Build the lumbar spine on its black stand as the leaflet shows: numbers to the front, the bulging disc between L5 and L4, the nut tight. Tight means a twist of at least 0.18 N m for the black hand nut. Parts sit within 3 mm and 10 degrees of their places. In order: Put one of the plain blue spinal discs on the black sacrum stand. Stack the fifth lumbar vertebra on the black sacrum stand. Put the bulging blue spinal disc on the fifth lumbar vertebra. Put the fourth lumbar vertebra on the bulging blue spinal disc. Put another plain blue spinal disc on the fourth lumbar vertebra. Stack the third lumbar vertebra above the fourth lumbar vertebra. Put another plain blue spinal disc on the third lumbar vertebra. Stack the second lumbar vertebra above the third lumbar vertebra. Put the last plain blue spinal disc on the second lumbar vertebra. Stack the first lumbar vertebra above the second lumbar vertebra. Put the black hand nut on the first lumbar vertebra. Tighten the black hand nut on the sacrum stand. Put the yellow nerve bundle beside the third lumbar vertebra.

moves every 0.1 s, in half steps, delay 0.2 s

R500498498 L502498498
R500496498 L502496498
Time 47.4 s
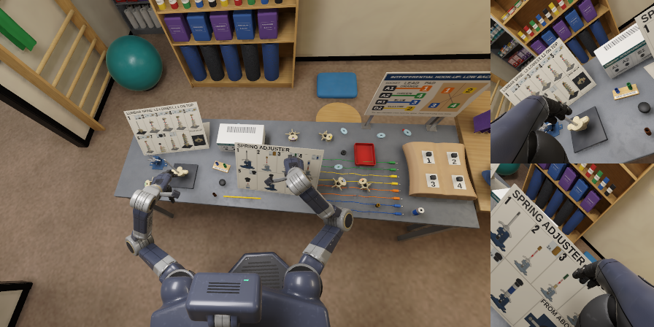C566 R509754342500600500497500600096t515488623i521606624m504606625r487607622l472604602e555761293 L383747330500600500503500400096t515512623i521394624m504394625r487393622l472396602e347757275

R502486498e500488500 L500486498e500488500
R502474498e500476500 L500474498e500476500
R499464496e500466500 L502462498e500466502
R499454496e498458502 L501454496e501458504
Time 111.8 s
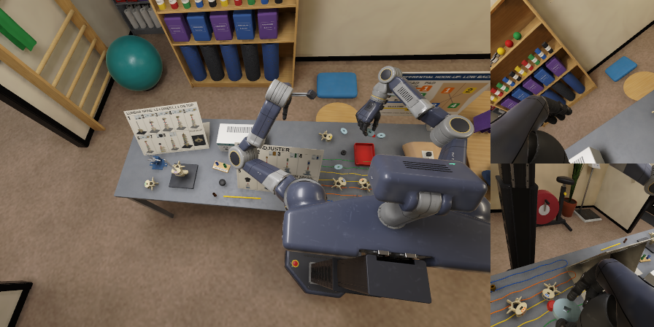C566 R601752386520593468416499446016t516523625i515565626m507544568r490542560l478540555e647706352 L509706397500600500487500401096t515512623i521394624m504394625r487393622l472396602e465716348

hold
B501501501
B502506505
B504512510
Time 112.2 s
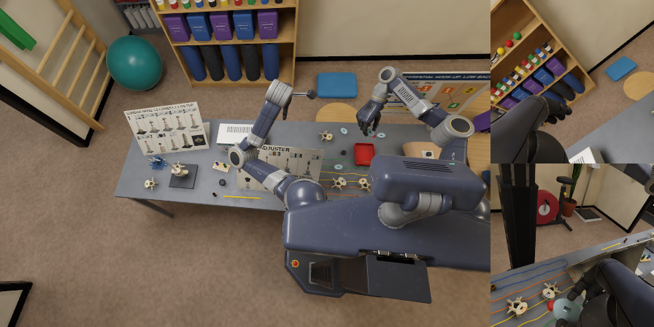C566 R601752385520593468416499446016t516523625i515565626m507544568r490542560l478540555e647706352 L509706397500600500487500401096t515512623i521394624m504394625r487393622l472396602e465716348

B506519515
B507525521
B509531526
B511536530
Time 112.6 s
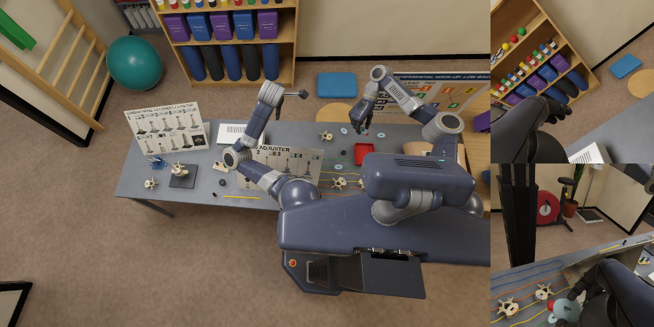C566 R591752389520593469418499443016t516523625i515565626m507544568r490542560l478540555e640706357 L499706398500600500491500400096t515512623i521394624m504394625r487393622l472396602e458716348

B513541534
B513546539
B514551543
B516555545
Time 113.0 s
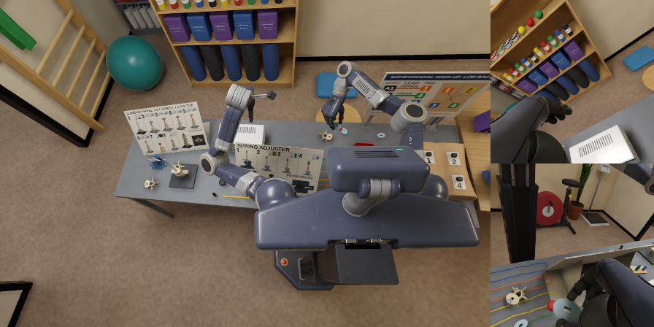C566 R563752398523593471424499435016t516523625i515565626m507544568r490542560l478540555e616706369 L470706398500600500501500400096t515512623i521394624m504394625r487393622l472396602e436716344

B517558548
B517561551
B517563553
B518564554
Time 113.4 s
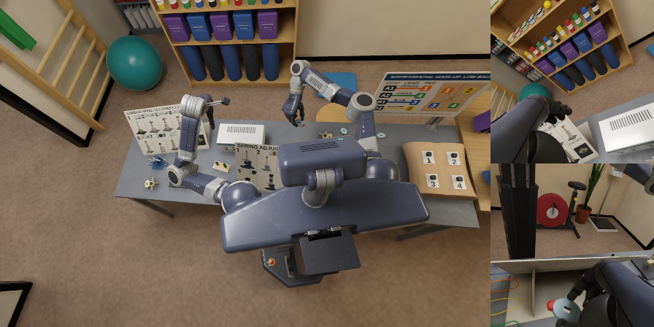C566 R519752406527593475434499425016t516523625i515565626m507544568r490542560l478540555e578706385 L428706392500600500515500401096t515512623i521394624m504394625r487393622l472396602e404716334

B518565554
B518566555
B518566555
B518565554
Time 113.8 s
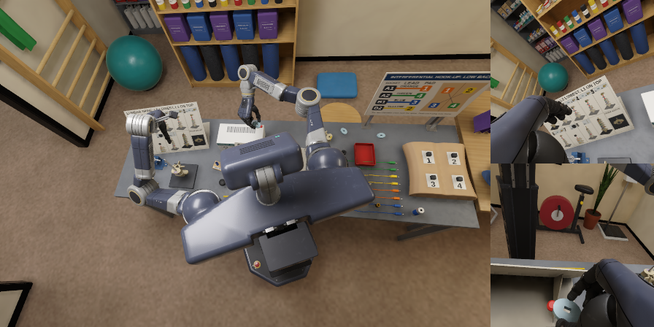C566 R469752407531593480447499415016t516523625i515565626m507544568r490542560l478540555e531706396 L381706378500600500532500405096t515512623i521394624m504394625r487393622l472396602e367716317

B517563552
B517561551
B516558548
B515555545
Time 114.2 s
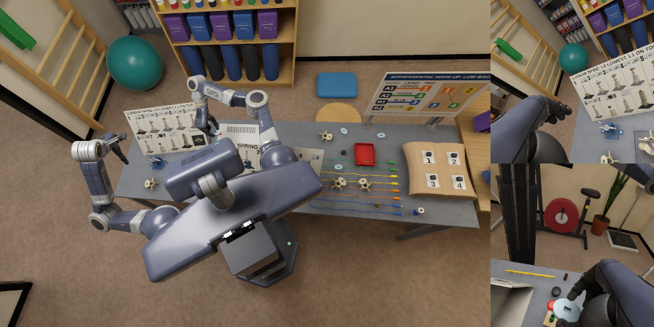C566 R419752399535593485462499407016t516523625i515565626m507544568r490542560l478540555e482706399 L337706356500600500547500412096t515512623i521394624m504394625r487393622l472396602e334716293

B515551542
B514546539
B512541535
B510536531
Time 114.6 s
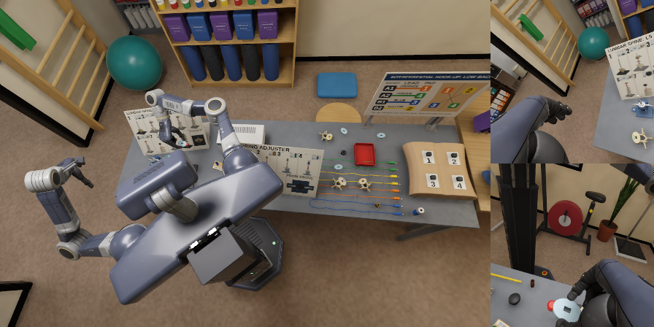C566 R379752387536593490475499403016t516523625i515565626m507544568r490542560l478540555e441706395 L304706332500600500559500419096t515512623i521394624m504394625r487393622l472396602e309716269

B509531526
B508525521
B506519516
B504512510
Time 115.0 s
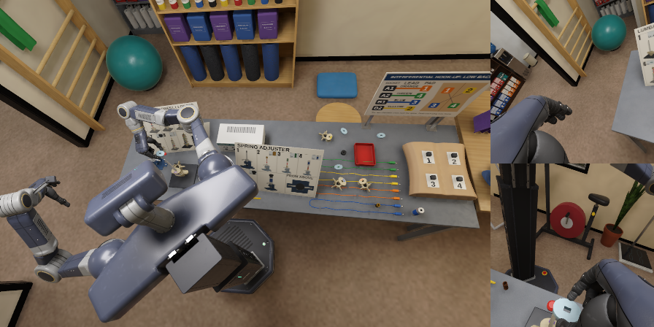C566 R355752376537593494484499401016t516523625i515565626m507544568r490542560l478540555e413706389 L285706315500600500566500425096t515512623i521394624m504394625r487393622l472396602e294716251

B502506505
hold
hold
hold
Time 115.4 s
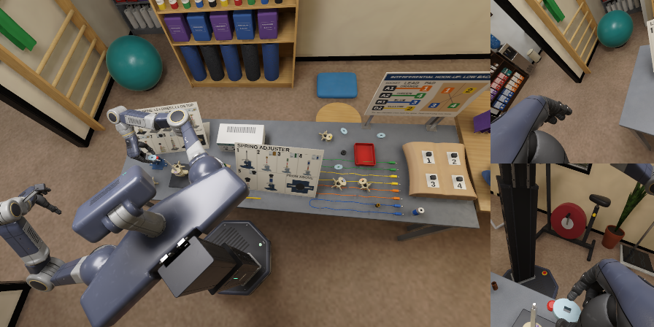C566 R347752372537593495487499401016t516523625i515565626m507544568r490542560l478540555e403706386 L279706309500600500568500426096t515512623i521394624m504394625r487393622l472396602e289716244

hold
R502500498 L500500498
R510500498
R520500497
